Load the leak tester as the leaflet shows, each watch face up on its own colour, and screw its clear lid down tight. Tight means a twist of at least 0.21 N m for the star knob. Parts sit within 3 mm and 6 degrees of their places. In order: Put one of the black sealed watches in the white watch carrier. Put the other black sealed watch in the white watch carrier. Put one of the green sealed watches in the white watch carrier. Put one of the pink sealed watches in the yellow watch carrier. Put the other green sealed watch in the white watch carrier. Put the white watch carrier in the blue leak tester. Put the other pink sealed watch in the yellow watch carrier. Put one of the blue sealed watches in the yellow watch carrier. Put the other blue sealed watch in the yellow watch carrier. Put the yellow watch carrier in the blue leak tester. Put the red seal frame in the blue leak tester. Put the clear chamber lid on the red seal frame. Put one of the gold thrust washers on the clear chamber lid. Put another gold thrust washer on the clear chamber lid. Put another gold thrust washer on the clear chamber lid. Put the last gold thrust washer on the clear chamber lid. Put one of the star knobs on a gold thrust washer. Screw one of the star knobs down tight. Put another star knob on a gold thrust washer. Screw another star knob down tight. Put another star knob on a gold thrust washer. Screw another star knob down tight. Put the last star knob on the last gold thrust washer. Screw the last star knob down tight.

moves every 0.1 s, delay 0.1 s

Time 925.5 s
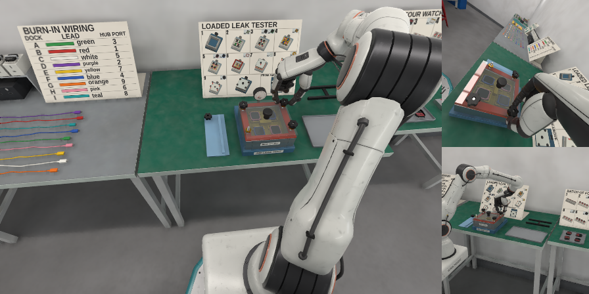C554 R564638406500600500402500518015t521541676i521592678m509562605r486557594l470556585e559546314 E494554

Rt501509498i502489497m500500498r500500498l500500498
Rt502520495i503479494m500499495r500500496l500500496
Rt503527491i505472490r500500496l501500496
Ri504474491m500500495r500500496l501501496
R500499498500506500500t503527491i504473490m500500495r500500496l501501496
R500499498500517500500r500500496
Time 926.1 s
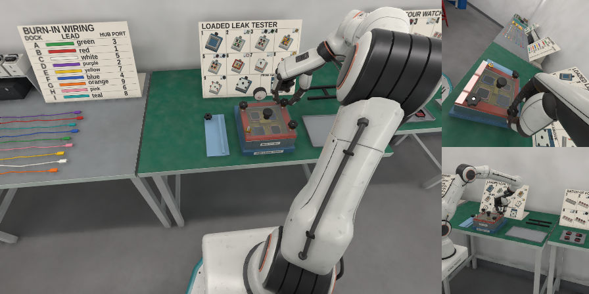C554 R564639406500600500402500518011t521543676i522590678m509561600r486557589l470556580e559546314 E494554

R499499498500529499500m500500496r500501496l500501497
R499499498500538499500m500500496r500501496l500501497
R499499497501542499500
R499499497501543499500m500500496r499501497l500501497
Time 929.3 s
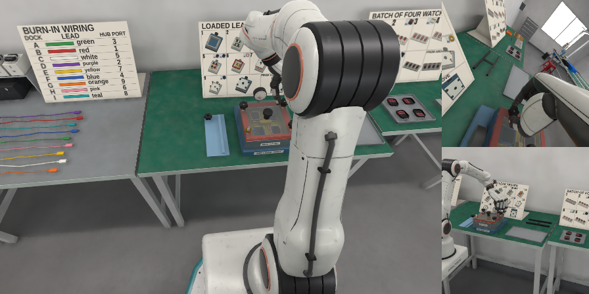C554 R563639407500600501599500486009t516545675i523588677m510564589r486561580l469559572e536540309 E494554

R500499499500498500500
hold
Rt512525492
hold
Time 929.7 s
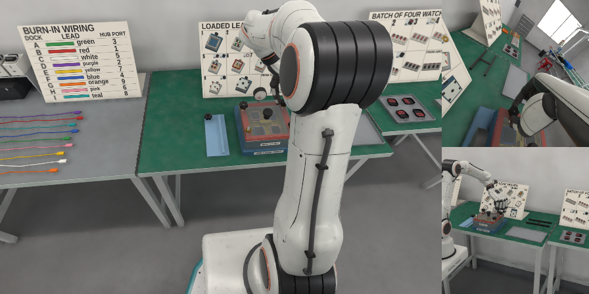C554 R563639407501600501599499486009t517545675i522588677m510564589r486561580l469559572e536540308 E494554

hold
R500499499500506500500t512525492
R500499499500511500500
R500499499500513501500
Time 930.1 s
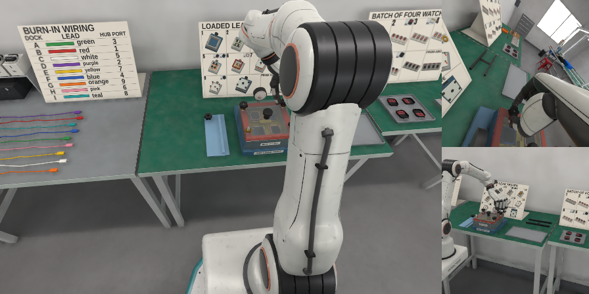C554 R563639407501600501599499483009t517545675i522588677m510564589r486561580l469559572e536540309 E494554

R500499499500512501500t514525492
R500499499500509500500
R500499499500498500500t516526492i503476492
hold
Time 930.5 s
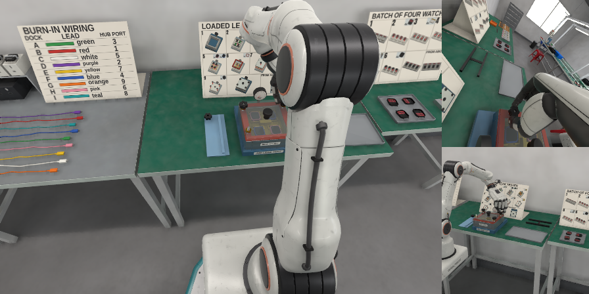C554 R564639407501600502595500469010t515545675i523588677m510564589r486561580l469559572e536543313 E494554

hold
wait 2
Rt512518495i502483495
Rt503505499i500495499
Rt500499500i500501500
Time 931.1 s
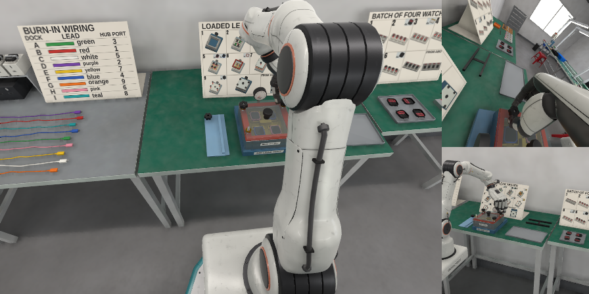C554 R564639407500600501597500474010t517545675i523588678m510564589r486561580l469559572e536542312 E494554

Rt500499500i500501500
Rt501498500i500502500
Rt501498500i500502500
Rt501497500i500503500
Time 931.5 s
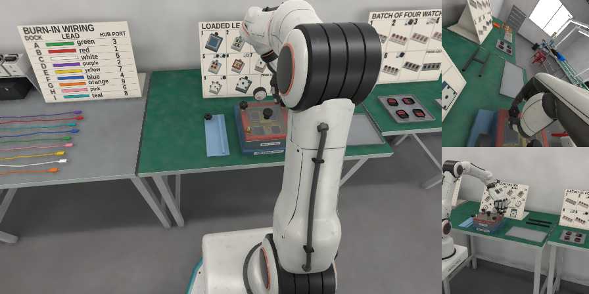C554 R564639407500600501596500473014t516542675i523591678m510564589r486561580l469559572e536542312 E494554

hold
hold
Rt502499501i499500500m500498507r500497504l501498505
Rt503498501i499501500m499499508r500496506l500498505
Rt503498501m499500508r500499507l501498508
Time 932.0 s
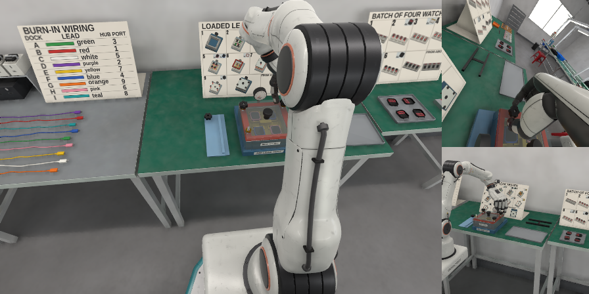C554 R564639407500600501596500473017t518539676i522594678m510562593r486559582l469558575e536542312 E494554

Rt503499500m500497506r500499505
Rm500498506l500500504
Rm500499505r500500503l500500502
Rr500500503l500500502
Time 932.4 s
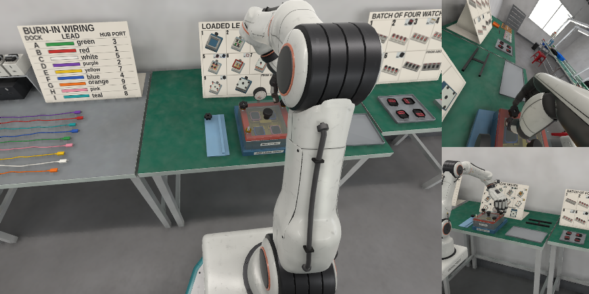C554 R564639407500600501596500473018t521538676i522595678m509560602r486557589l469556582e536542312 E494554

Rm500501502r500500503l501500502
R500497499m500502502r500499503l501499502
R500490499t500503499i500496499m500501501r500500501l501499500
R500482499500499500500t500499500i499500500m500501501r500500502l500499501
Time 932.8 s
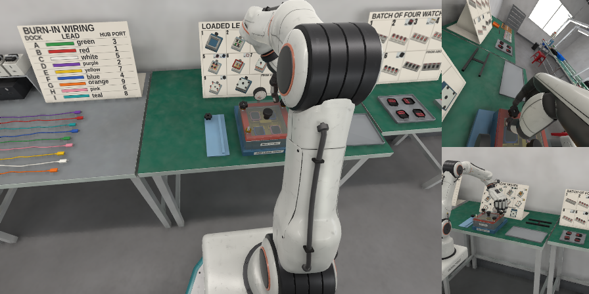C554 R563638407500600501596500473019t521538676i522595678m509561604r486557593l470556584e536542312 E494554

R496478499500495500500t500502500i500497500r499500500l500500499
R492478500500490500500t501506499i501494499m500500496r500501497l500501497
R488483500500484500500t501510498i501489497r500500496l501501496
R486490500500478500500t500497501i499503500m499500502r500500502l501500502
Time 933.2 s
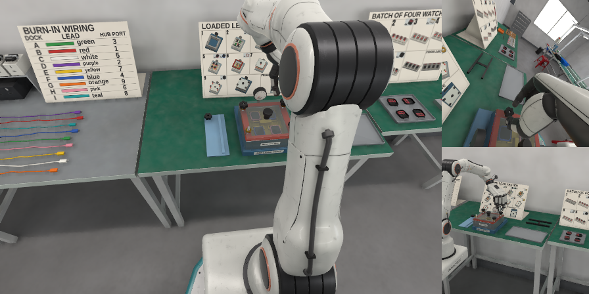C554 R561629408500600501599500484012t522543675i522590677m509562602r486558591l469556582e536540308 E494554

R484493500500475500500m499500503r500500503l500500503
R482493500500473500500m500500503r500500503
R480494500500473501500m500500501l500500501
R478496500501473501500
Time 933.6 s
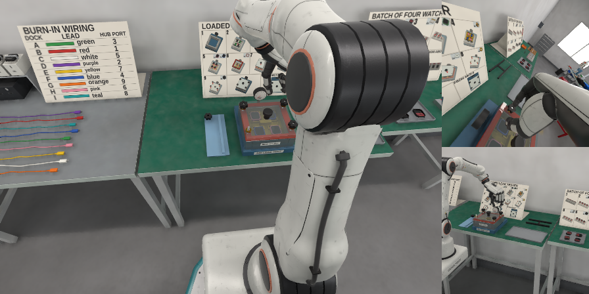C553 R553626408500600500597500522018t521539677i522594678m509561605r486557594l469556584e535535298 E494554

R477497500501473501500
R477497500501473501500
R477498501501473501500
R476499501501472501500
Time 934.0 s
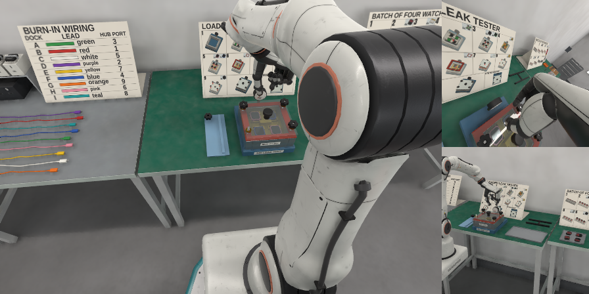C553 R543625409500600500580500560019t521538677i521594678m509562605r486557594l470556585e536532288 E494554

R475500501501472501500
R475500500500473501500
R476501500500473501500
R475502501501473502500
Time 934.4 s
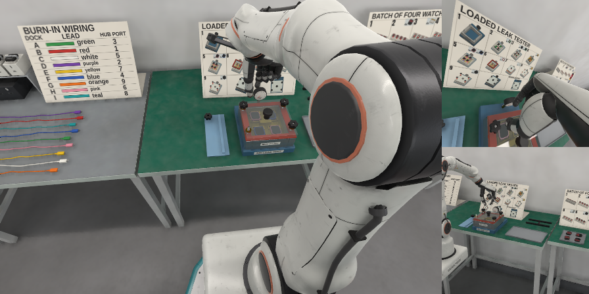C553 R531625410501600500544500590019t521538677i521594678m509562605r486557594l470556585e537530280 E494554

R475504501500473502500
R475504501500473502500
R476505501500473502500
R477506501500474502500
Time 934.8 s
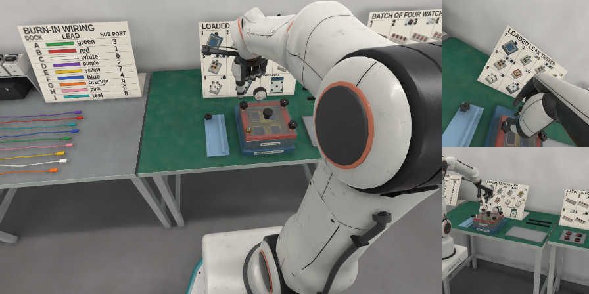C553 R521627410501600499510500600019t521538677i521594678m509562605r486557594l470556585e538530280 E494554

R478506501501475503500
R479507501501476503500
R479508501500476502500
R478509502500476502500
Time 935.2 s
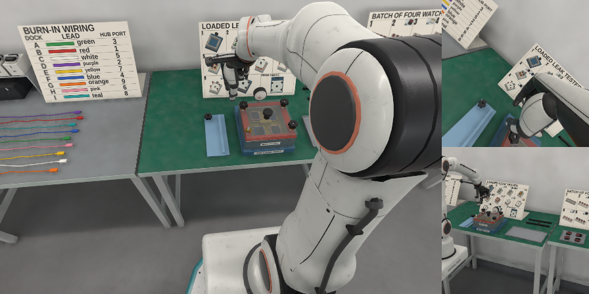C553 R511630411501600500472500596019t521538677i521594678m509562605r486557594l470556585e537531283 E494554

R478510501500475503500
R478512501500474503500
R479514502500473502500
R479517502500473502500
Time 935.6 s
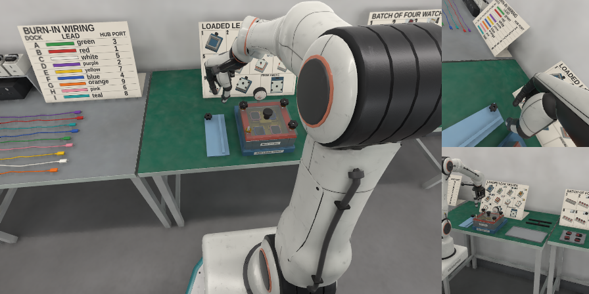C553 R501635412502600500438501578019t521538677i521594678m509562605r486557594l470556585e537533291 E494554

R481519501500474503500
R484521500499477502500
R487524500499482502500
R489528500500489502500
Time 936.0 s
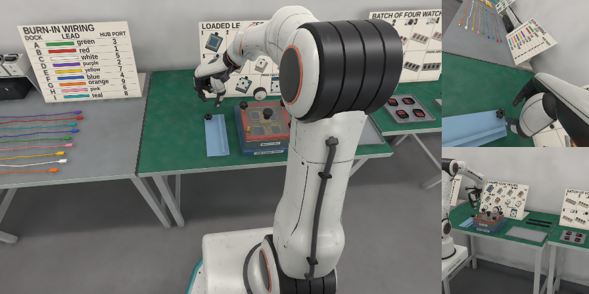C554 R493644412502600500413501550019t521538677i521594678m509562605r486557594l470556585e535538304 E494554

R493527500500495502500
R496521499500498501500
R499511499
R500504499
